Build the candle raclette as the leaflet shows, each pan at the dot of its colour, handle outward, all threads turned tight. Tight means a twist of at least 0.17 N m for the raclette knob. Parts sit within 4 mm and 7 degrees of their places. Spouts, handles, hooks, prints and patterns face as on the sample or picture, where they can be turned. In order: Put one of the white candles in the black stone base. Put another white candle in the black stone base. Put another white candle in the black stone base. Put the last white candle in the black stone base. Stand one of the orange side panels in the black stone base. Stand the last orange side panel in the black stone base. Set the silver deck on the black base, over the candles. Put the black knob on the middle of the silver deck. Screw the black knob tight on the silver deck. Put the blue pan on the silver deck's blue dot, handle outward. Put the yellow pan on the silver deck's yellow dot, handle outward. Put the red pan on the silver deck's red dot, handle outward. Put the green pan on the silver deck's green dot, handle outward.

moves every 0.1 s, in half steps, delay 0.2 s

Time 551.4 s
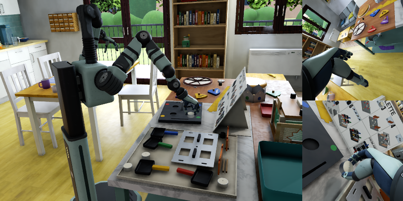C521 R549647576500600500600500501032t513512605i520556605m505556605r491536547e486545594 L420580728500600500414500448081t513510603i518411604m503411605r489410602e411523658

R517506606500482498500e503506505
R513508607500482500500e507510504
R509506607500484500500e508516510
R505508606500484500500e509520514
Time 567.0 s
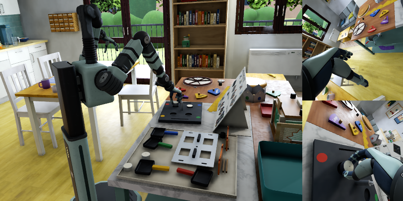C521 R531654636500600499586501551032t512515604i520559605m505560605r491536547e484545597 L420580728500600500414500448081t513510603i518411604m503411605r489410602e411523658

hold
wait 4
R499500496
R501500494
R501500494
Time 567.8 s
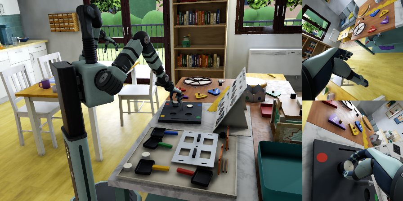C521 R531654636500600499586500551032t512515604i520559605m505560605r491536547e484545597 L420580728500600500414500448081t513510603i518411604m503411605r489410602e411523658

hold
hold
R498506500
R496514499
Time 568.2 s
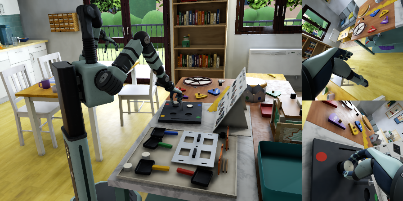C521 R531654636500600499586500551032t512515604i520559605m505560605r491536547e484546597 L420580728500600500414500448081t513510603i518411604m503411605r489410602e411523658

R498516500
R498514498
R498514498
R498514498
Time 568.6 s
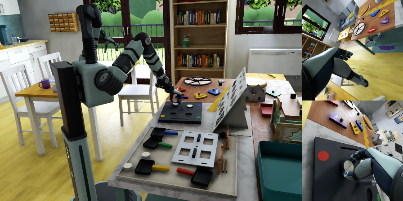C521 R531657636500600499586500551032t512515604i520559605m505560605r491536547e485547598 L420580728500600500414500448081t513510603i518411604m503411605r489410602e411523658

hold
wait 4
Rt500509499i499495499m501496499
Rt500499500i500499500m500499500
Ri500501500m500501500
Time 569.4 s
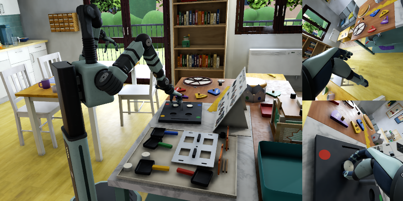C521 R531659636500600499586500551032t512515604i520559605m505560605r491536547e486549599 L420580728500600500414500448081t513510603i518411604m503411605r489410602e411523658

hold
Rt500501500i500501500m500501500
Rt500499500i500502500m500501500
Rt500496500i500506500m500506500
Rt500492500i500510500m500510500r500499504
Rt500490500i500511500m500511500r500498505
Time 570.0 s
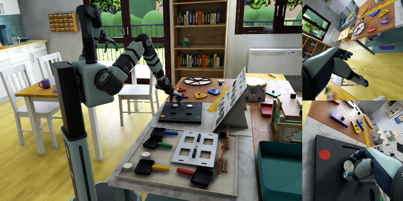C521 R531659636500600499586501551037t512512605i520562605m505562606r491536547e486549599 L420580728500600500414500448081t513510603i518411604m503411605r489410602e411523658

Rt500491500i500510500m500510500r500498506
Rt500495500r500499505
Rt501499500
R501492496500502500500
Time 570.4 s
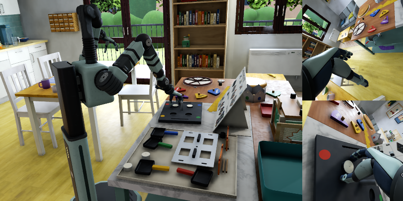C521 R531659636500600499586500551060t512502605i520574606m505574606r492534553e486549599 L420580728500600500414500448081t513510603i518411604m503411605r489410602e411523658

R501480496
R503464486500504500500
R509448469502508500500
R520442447502516500500
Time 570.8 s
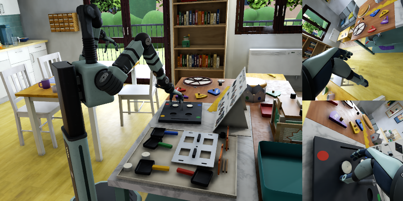C521 R531658636500600499587500550062t513502605i520576606m505576606r492534555e485548598 L420580728500600500414500448081t513510603i518411604m503411605r489410602e411523658

R528448422500526500500
R534462405500532500500
R531480398500534502500
R528494394500534502500
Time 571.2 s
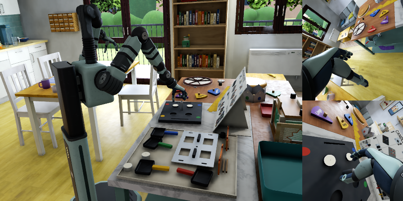C521 R536645623500600500593500536062t513502605i520576606m505576606r492534555e482539590 L420580728500600500414500448081t513510603i518411604m503411605r489410602e411523658

R523498390500534500500
R515498389498534498500
R508498389498536500500
R504498390500536500500
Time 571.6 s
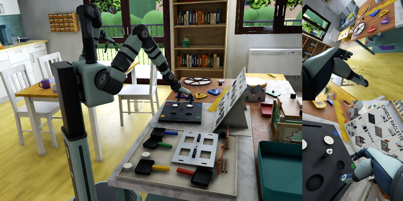C521 R542644600499600500599501511062t513502605i520576606m505576606r492534555e485536580 L420580728500600500414500448081t513510603i518411604m503411605r489410602e411523658

R500498389500536500500
R494500390500534500500
R488502391500534500500
R481502391500536500500
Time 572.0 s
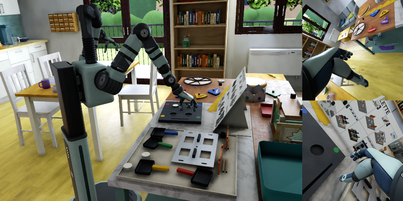C521 R543643576499600500599501483062t513502605i520576606m505576606r492534555e486534572 L420580728500600500414500448081t513510603i518411604m503411605r489410602e411523658

R477500392498536500500
R471500393498536500500
R466502394500536500500
R462504395500536500500
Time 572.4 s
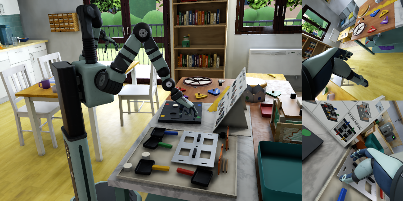C521 R539644552500600500591500458062t513502605i520576606m505576606r492534555e487532562 L420580728500600500414500448081t513510603i518411604m503411605r489410602e411523658

R455504398500536500500
R450504403500538500500
R443504405500538500500
R440504409498536500500e503504488
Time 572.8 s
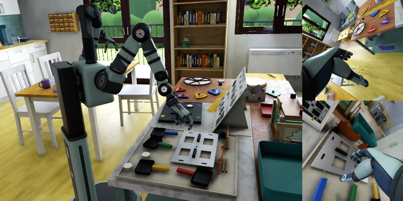C521 R532644532500600500578500437062t513502605i520576606m505576606r492534555e486532552 L420580728500600500414500448081t513510603i518411604m503411605r489410602e411523658

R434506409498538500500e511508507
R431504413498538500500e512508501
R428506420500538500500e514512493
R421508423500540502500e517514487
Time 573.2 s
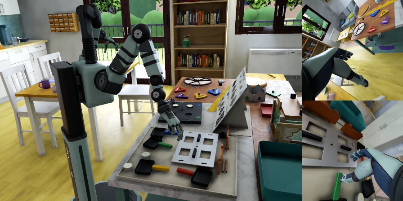C521 R518646509500600500553500415062t513502605i520576606m505576606r492534555e487533548 L420580728500600500414500448081t513510603i518411604m503411605r489410602e411523658

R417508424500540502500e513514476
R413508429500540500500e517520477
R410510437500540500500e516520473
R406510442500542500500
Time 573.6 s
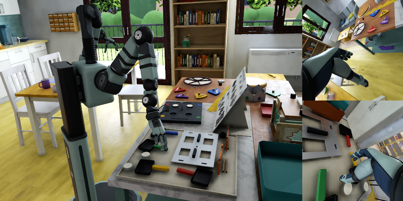C521 R501648492500600500526500403062t513502605i520576606m505576606r492534555e489535544 L420580728500600500414500448081t513510603i518411604m503411605r489410602e411523658

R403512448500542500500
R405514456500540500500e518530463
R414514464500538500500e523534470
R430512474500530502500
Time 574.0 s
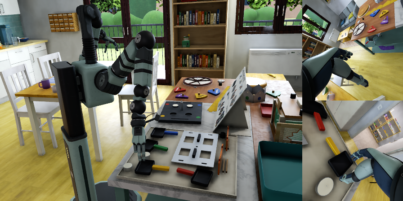C521 R483650481500600500498500400062t513502605i520576606m505576606r492534555e491539535 L420580728500600500414500448081t513510603i518411604m503411605r489410602e411523658

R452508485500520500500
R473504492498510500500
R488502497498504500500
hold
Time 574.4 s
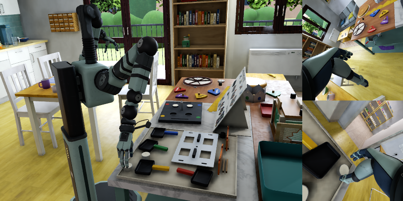C521 R468653475500600500475500403062t513502605i520576606m505576606r492534555e493545528 L420580728500600500414500448081t513510603i518411604m503411605r489410602e411523658

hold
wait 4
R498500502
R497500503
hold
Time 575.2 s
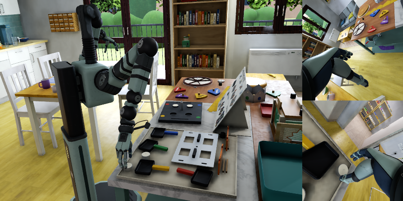C521 R467653475500600500474500403062t513502605i520576606m505576606r492534555e494546528 L420580728500600501414500448081t513510603i518411604m503411605r489410602e411523658

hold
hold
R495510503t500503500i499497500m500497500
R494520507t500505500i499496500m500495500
